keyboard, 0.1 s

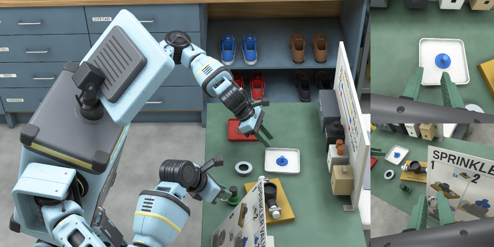R 42 1232 1147, 57 74 36, 53 0 -85, 18. L 215 1430 1568, 60 78 -21, -34 1 -94, 32. Base. Camera 1501, -3 65 76, 100 5 0

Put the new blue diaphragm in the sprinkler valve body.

R> x18 L> d7 s9 e1
